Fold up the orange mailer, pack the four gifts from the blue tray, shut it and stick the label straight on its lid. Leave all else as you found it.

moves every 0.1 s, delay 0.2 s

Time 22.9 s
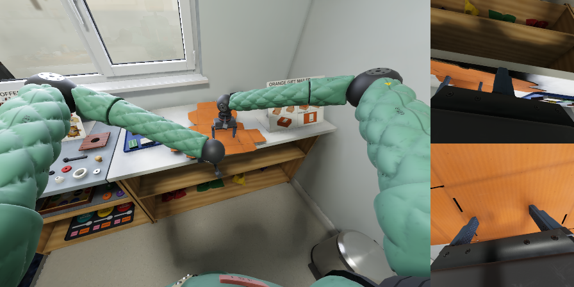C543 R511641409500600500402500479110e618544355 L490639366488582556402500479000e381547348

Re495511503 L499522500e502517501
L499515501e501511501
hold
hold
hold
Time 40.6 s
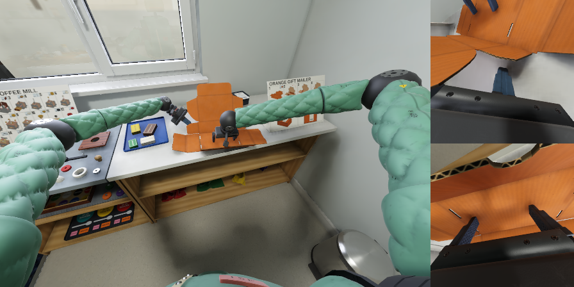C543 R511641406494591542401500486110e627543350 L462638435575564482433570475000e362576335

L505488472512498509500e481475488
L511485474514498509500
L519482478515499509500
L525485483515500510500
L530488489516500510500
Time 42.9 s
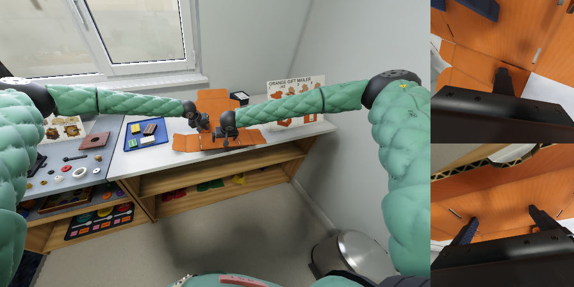C543 R511641407494591542401500486110e626544351 L486635426540583539409541506000e365545340

hold
L492495485498498502500e496494497
L484490472496496505500e491487493
L476489470497495507500e488483490
L471493476498496509500
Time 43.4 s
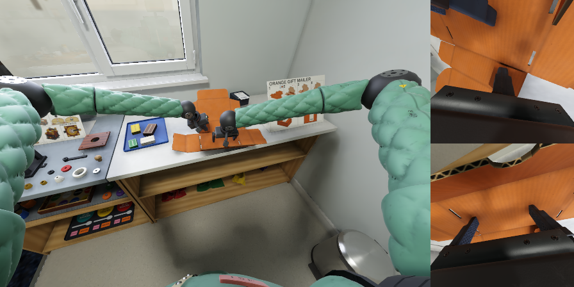C543 R511641406494591542401500486110e626544350 L484634422537585538408539503000e364545339

L464496488498497509500
R501506501499500501480 L462496495497497508500
R505495501498499503500 L478491485493498505500e494490494
R511482502497498506460 L502484472489499501500e501488499
R525474505494496509460 L526482473487500499500e516493511
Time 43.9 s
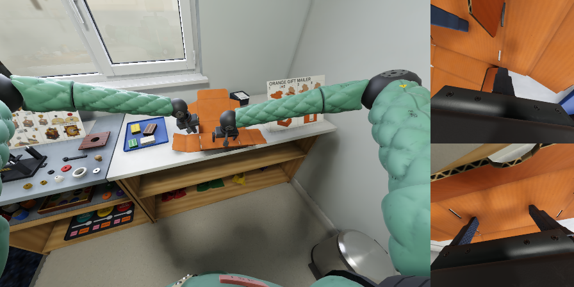C543 R511640407494591542401500486110e627544351 L468631414523590536404526496000e356537332

R538473507491495511460 L539487483487500499500e528501521
R544481511490496510467 L545498496488500499500e539508529
R542489513491497508460 L545508505489500499500e543516531
R524495509495498504470 L537523509493500499500e540522528
R508498503 L526532509497500499500e532526522
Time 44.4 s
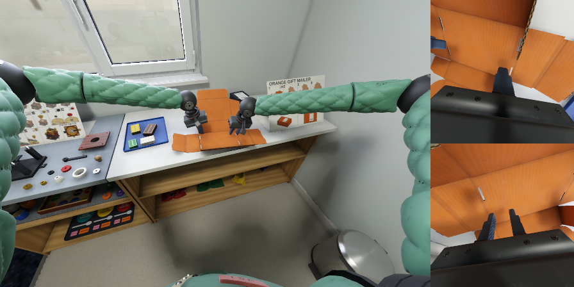C543 R526631411477593529403483481020e643541338 L482627406524596516404526489000e363533337

L511529505499500499500e519522513
L502519500
L500513498
L500510495
R500499499 L497507482
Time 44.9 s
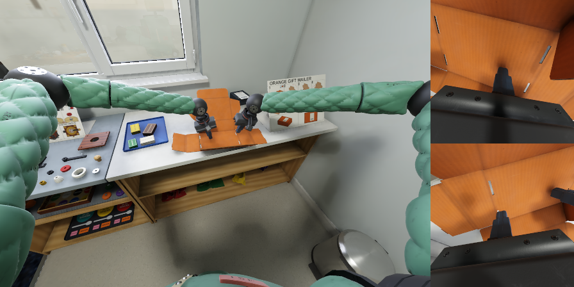C543 R530630412475593526404480480000e648542334 L492639409525596510404526488000e375540344

R500500500499500501500 L494505466
R499500500498499505500 L487505459e484500491
R500502500496497511500 L479505461
R501505501493495518500 L470505469
R502506503491494523500 L463506477
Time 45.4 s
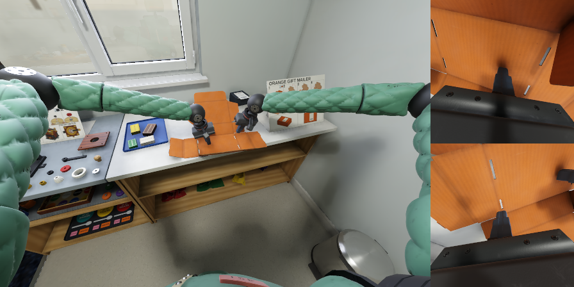C543 R531630412470593523405475479000e649543334 L489641397525596512404527488000e370540342

R501507506490494526500 L457505482e469505479
R500506512491494525500 L459504485499500502510e472502480
R495506527493495520500 L473498489499500506500e492494493
R490506539496497515500 L489492494498500510527
R490502530499499508500 L499493497498499512500
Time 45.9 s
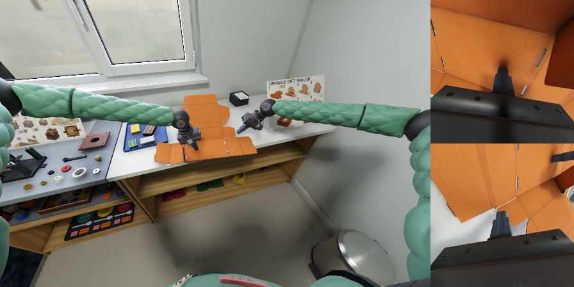C543 R531634417434575505426437478000e655560328 L471641388525596511404526488000e353539331

R497501511500500503500 L501495498498499512517
L500496496499499513500
L499497495499499512532
L499501495499500507500
R498499499 L499506497
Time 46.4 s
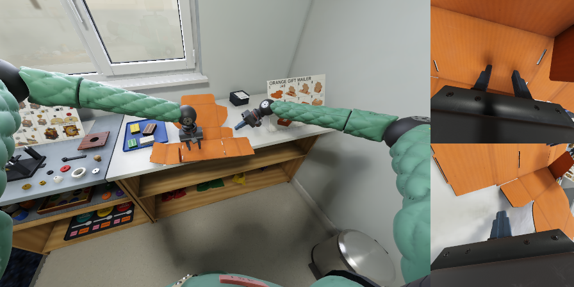C543 R529635426426568502434428478000e650570331 L470639386503600508401504486054e361531335

L499512498e506508506
L499514498
L500510498
hold
hold
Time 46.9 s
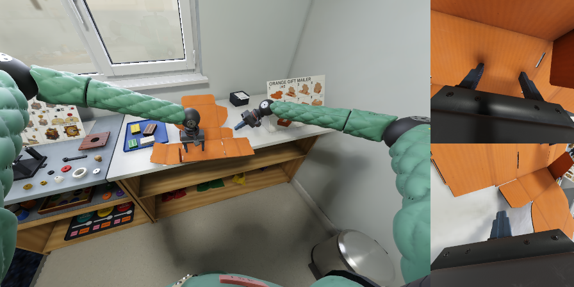C543 R529636427427568502433429478000e650570332 L470641386499600507401500486076e366530338

hold
L500510499
hold
R499497499
R499496499
hold
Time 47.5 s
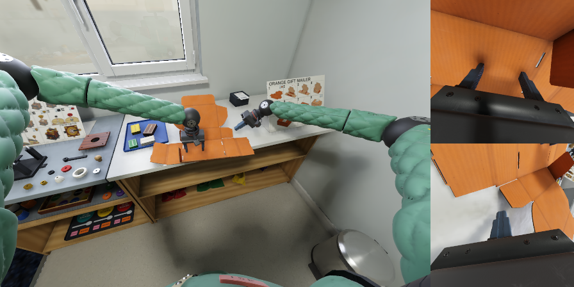C543 R529636427427568502433429478000e650570332 L470641386499600507401500486076e366531339

hold
hold
R480503508e480504517 L500509499
R463508514500500499500e467505527 L500508499
R465509506501500498500e472504523
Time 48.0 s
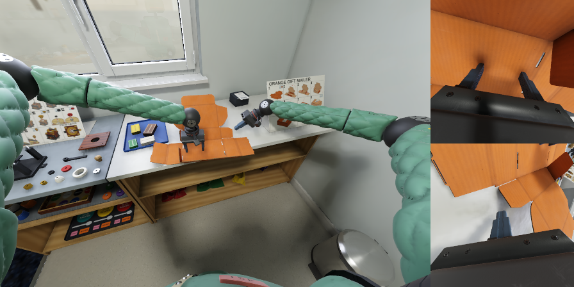C543 R528635427427568502433429478000e650570332 L470641386499600507401500486076e366531339

R485505491501500497500e491498508
R500492479501501497500
R505480475501501496500
R505478469501501495500
R502483466501500495500
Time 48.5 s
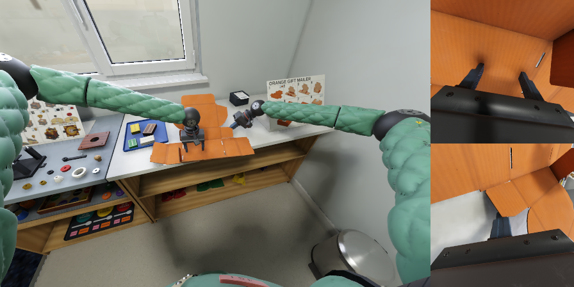C543 R519636425429571503430432478000e644568338 L470641386499600507401500486076e366530338

R496489465501501494500e508482494
R490493467502501493500e501482500
R483496472504501493500e493481507
R479499477505501492500
R476499484506502492500
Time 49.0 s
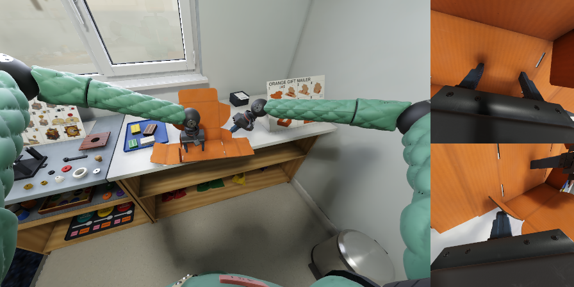C543 R517630409438578507423440477000e651557333 L470641386499600507401500486076e366531339

R474500490506502493500
R471499499506502494500e471487523
R469499506507502494500e467489525
R471504510508502495500e466493524
R475510511509501496500
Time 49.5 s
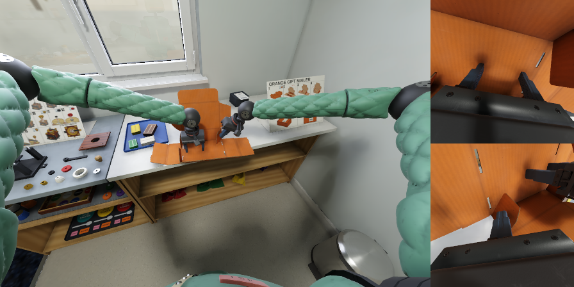C543 R504631404448584518416453474000e642548340 L470642386499600507401500486076e366531339

R482510511507501498500
R489508509
R495504506
R499500501500500500500
R508493491498501497500
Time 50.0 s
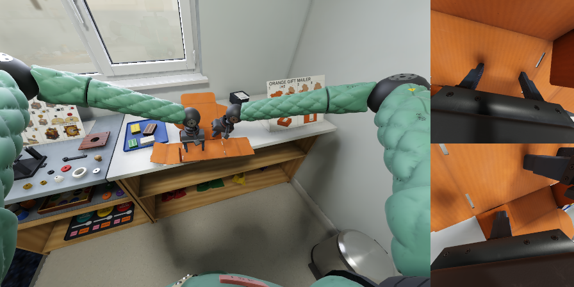C543 R495635409452584528413460471000e631545348 L471641386499600507401500486076e366530338

R517488482497502494500
R526487481498503492500e510485492
R532491486500503491500e513486490
R537495499501503491500e512487490
R540497504501503492500e513492489
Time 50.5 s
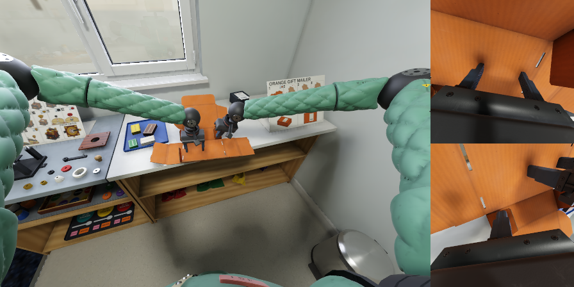C543 R503631404461588527409467475000e634542345 L471642386499600507401500486076e366531339

R533488488e521492483
R523479465499500499500e526492478
R517475450498499501500e528494475
R514479445e527496475
R510488445500500500500e520498480
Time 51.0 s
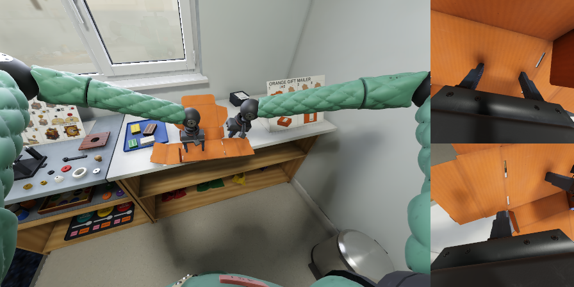C543 R519625395468591528406474478000e645535336 L470641386499600507401500486076e366530338

R508495443501500499500e518502482
R506498442502500499500e516504484
R506503443502500498500e512507488
R502519460502500499500e502514499
R496535479
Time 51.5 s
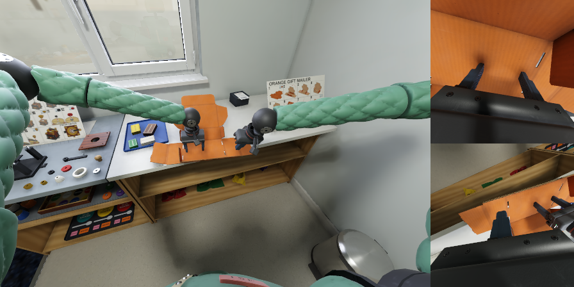C543 R524621367469590530406475477000e658534324 L470641386499600507401500486076e366531339

R490540499501500500500
R489535512
R497523519497500499500e488507514
R508512521493500499500e494496505
R510499524491500500500e496488502
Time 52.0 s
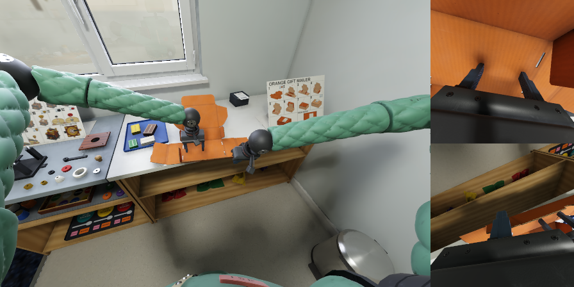C543 R522638362469590531406476477000e656544328 L470641386499600507401500486076e366531339

R506491527490500501500
R498487529489499501500
R491487528488499502500
R481487524488499503500
R473489519489500504500
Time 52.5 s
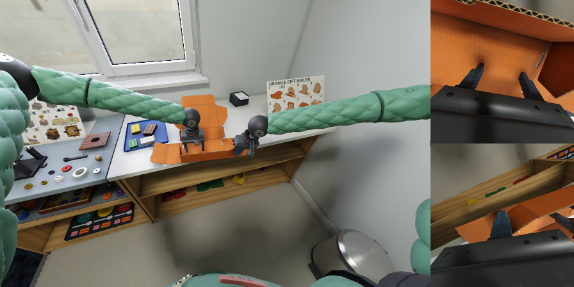C543 R524636376469594515406472480000e653539330 L470641386499600507401500486076e366531339

R469492512491500505500e476504522
R469494505492500505500
R471497498493499506500
R473501491494500506500
R476503486497500505500
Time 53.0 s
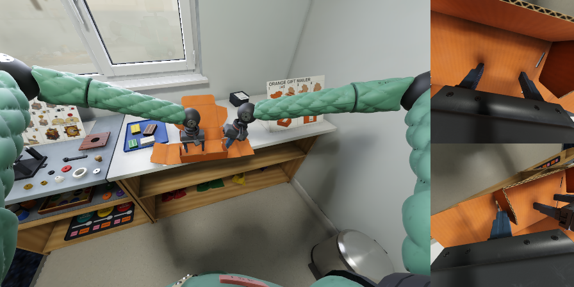C543 R511632383462592497409462486000e643539339 L470642386499600507401500486076e366531339

R479505481499500504500e488507509
R485506480
R490505482
R495503489
R498501495
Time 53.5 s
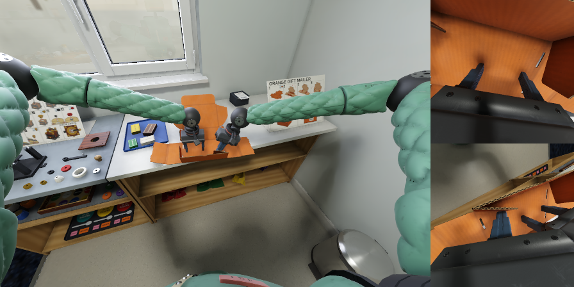C543 R501634375455589493412455487000e638542343 L471641386499600507401500486076e366530339

hold
hold
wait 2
R500500499
hold
hold
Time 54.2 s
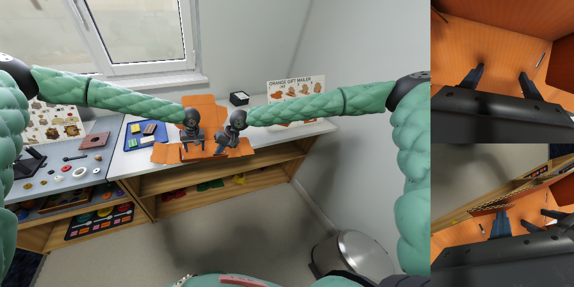C543 R500635373455589493412455487000e638542343 L470641386499600507401500486076e366530339

hold
R506494511501500496500
R513491523501500492500
R520491526501500490500
R526495519501500490500e498488500
R533497509502500491500e504488495
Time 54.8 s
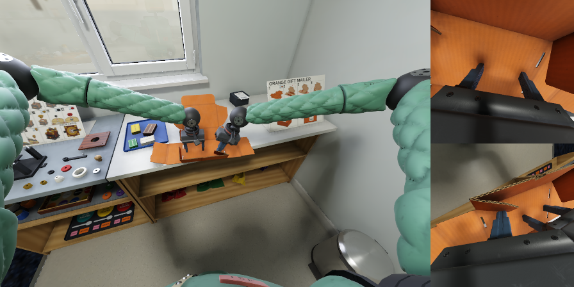C543 R502634378460591494409460487000e637540343 L470641386499600507401500486076e366530339

R537494503502497490500e508487492
R524479506505483489500e497483499
R509463514508467488513e484477507
R496459518510457489500e475479513
R492467517509455490540e474483514
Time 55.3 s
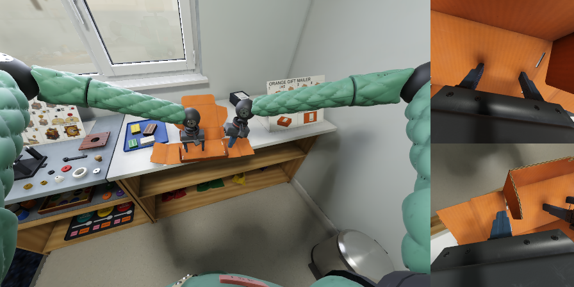C543 R517630384477597496406476477000e639532340 L470641386499600507401500486076e366531339

R489481512507456492531e474491515
R487491509506456494540e476498515
R485498507506456495531e477503515
R485499507506457496540e477503514
R485500507505457495500e478502513
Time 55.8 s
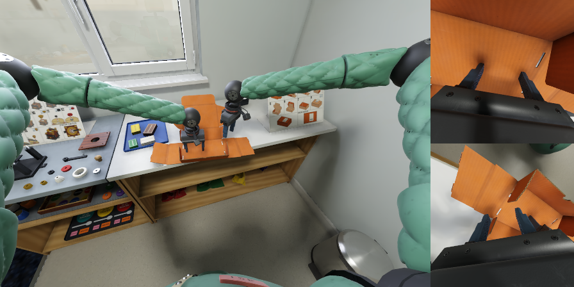C543 R514617392494600500449497414065e629524346 L471641386499600507401500486076e367531339

R486499506505462496500e481503511
R491499503503476498500
hold
R500499499
hold
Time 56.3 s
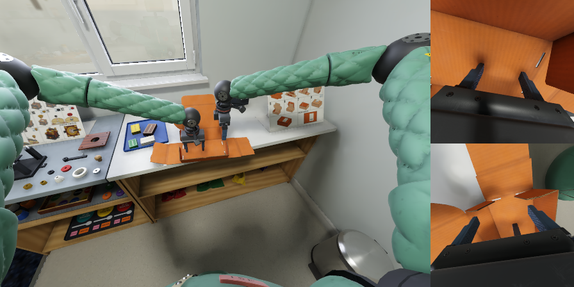C543 R507617395499600506513506401105e621524350 L471641386499600507401500486076e367531339

R501500499499500500504
R506503501495502499500
R511506502491503499500
R509508502492502499500
R504509500
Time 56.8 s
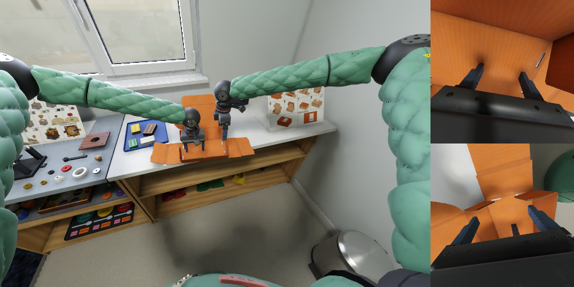C543 R508617396499600503513503401109e621524350 L471641386499600507401500486076e367531339

R501507498502501500500
R500508495505500500500
R500508494505500500500
R500507494503500500469e499501501
R497508494502500501500
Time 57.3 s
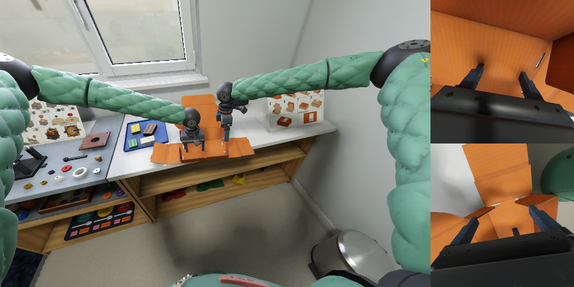C543 R510620396500600501511501401109e622527350 L471641386499600507401500486076e367531339

R492510492503500501460
R489513492503500500461
R488513493503499500464
R488514493
R489513494499499500489
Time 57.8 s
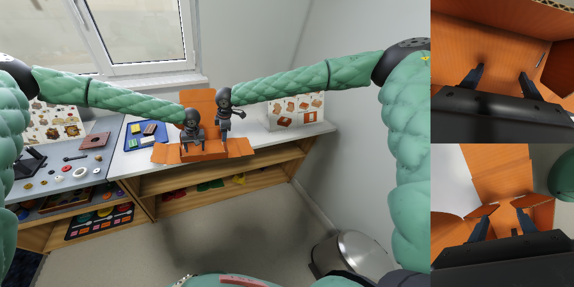C543 R508623393499600508511508401051e621526351 L471641386499600507401500486076e366531339

R490515493493498500500
R491512494491497500500
R495511496493498499500
R499510498
R502509498
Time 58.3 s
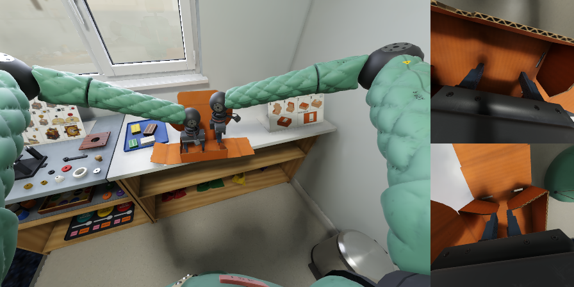C543 R502627391499600503514503401021e616529354 L471641386499600507401500486076e367531339

hold
hold
hold
L499496498500500500491
L498482498500500500473
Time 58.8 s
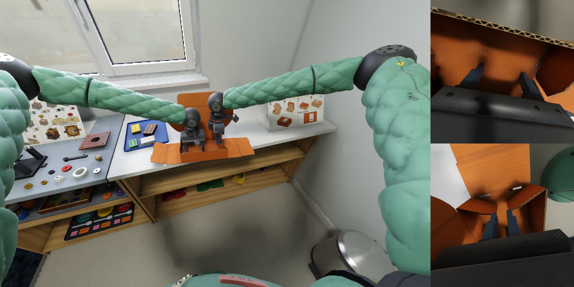C543 R501628391500600501515501401020e615530355 L471641386499600507401500486076e367531339

L497461499500500499500e494483492
L495447498500500499462e489476487
L483450495499500497500e476484479
L468463493498500495480e463495471
L454480492498500493500e452506463
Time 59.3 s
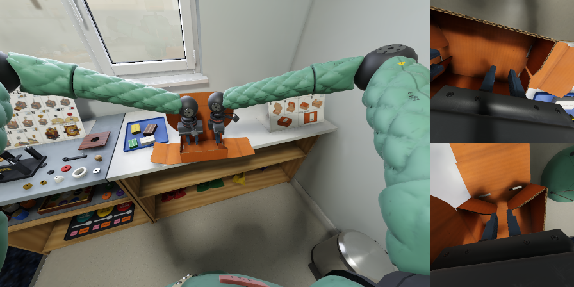C543 R501628390500600501515501401020e615530354 L469626385500600507401501486025e364523334

L447492491499500492494e450515459
L446501491499500490500e448524455
L445504492500500487500e449529450
Re496505503 L447507493501500486500e453530448
L448510493501500486500e458532448
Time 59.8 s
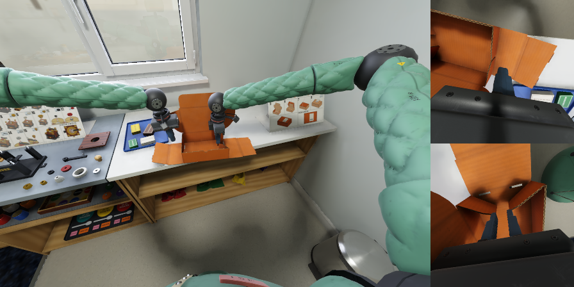C543 R502628390500600501515501401022e615530354 L444619381515599504402516486000e339526313

L448514494501500488500e466531453
L451520494501500491500e476526462
L464530495500500497500
L477538496
L490534498
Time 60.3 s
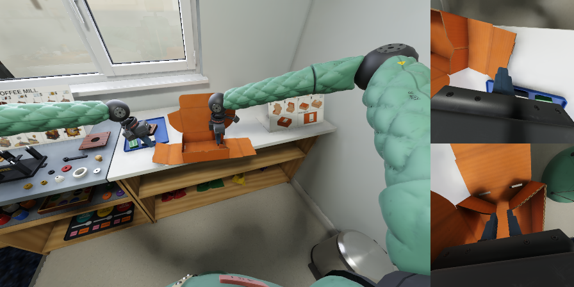C543 R502628391500600501515501401022e616529355 L418627379536593506408536487000e318540286

L498522499
L507510500501500497500
L512501500501500493500
L515491502501500492500e502502505
L516484502501500493500
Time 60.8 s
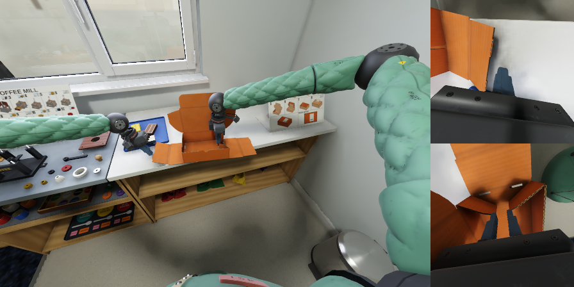C543 R502628391500600501515501401022e616529354 L415640378538592506409538487000e317547284

L518480502502500493500
L518480501501500493516
L518477501
L518476501500500500534
L522472502500500503500e511485519
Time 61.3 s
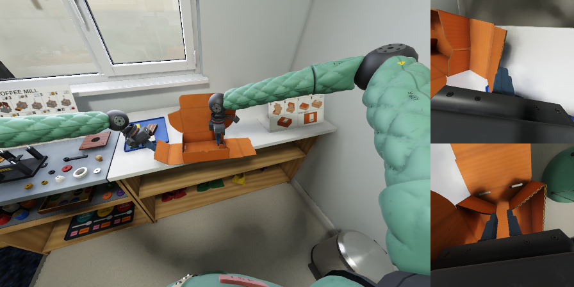C543 R502629391500600501515501401022e616529355 L423632379549587507414550487008e316547284

L526470503500500505518
L532472504499500505500
L536479504499500505516
L540488505500500504500e526485538
L541497505500500503500
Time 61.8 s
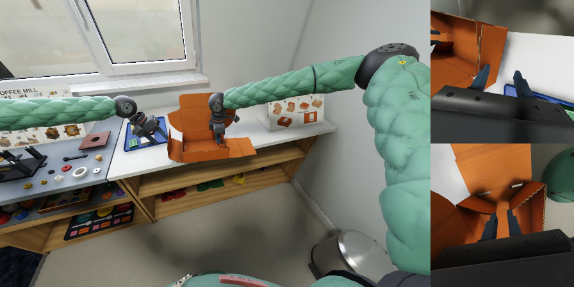C543 R502628391500600501515501401022e616529355 L435619381544590507411544487062e321539291

L541504505501500504500
L538508505503500504500
L525506503503501503500
hold
hold
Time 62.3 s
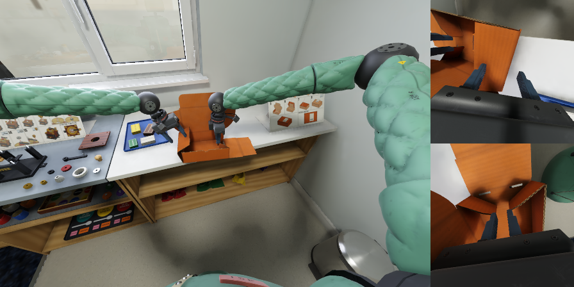C543 R502628390500600501515501401022e615529354 L455619384538592509409539488068e333533309

hold
hold
R502507499 L510508501506500506500
R502508499 L517516503512499511500e524487525
L515518503515498514500
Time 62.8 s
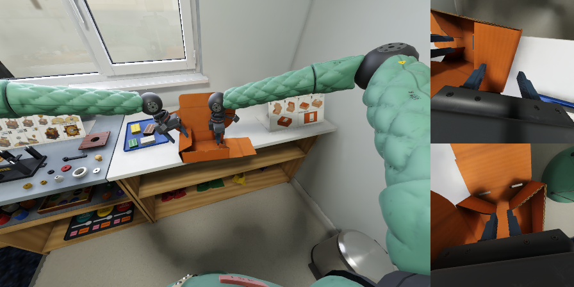C543 R502628390500600501515501401022e615529354 L455620384537592510408538488068e335533310

R503508499 L506515502515498514492
L501515501516497514500
L500513501516497513479
L500513500515496513500
L499512500515495513488
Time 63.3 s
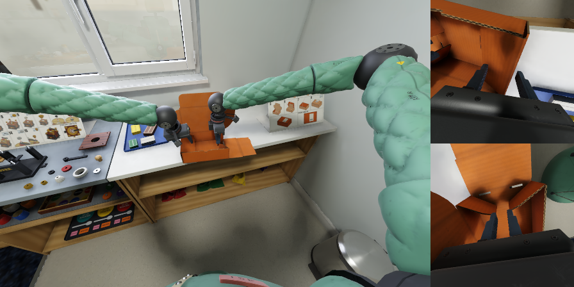C543 R502628391501600501515501401022e615529355 L459628386514592536402518492050e344528320

L498513499516495512500e522508521
R501509498499500501500 L498513498515495511489
L495508498509495509500
L495506498503496506490
L492506498500498503490
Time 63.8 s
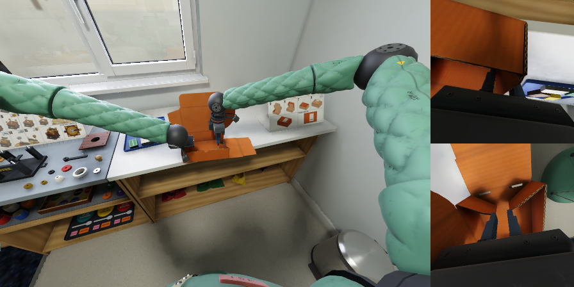C543 R502628391501600501515501401022e615529355 L458634386492580559401500486025e353530329

L493505498499499501490
L494505498499500499491
L496504499500501499493
L497504499500501500494
L497504499499500501495
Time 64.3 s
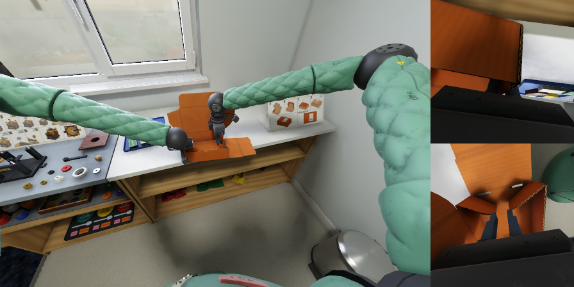C543 R501628391500600501515501401022e614529355 L456635386492579560401501486011e352531329

L498504499499500501495
L498504499499500500495
hold
hold
hold
